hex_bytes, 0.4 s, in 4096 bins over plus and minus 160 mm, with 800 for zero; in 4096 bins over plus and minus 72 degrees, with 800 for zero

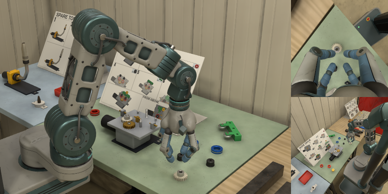R 93 711 1127, -1 100 0, -73 -1 68, 39, tips 0 -29 157, 29 0 157, 0 29 157, -29 0 158. Base. Camera 1631, 0 42 91, 100 1 0

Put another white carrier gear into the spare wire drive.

81875C83C800800800C1A800800800800800800800800800800800800800800800
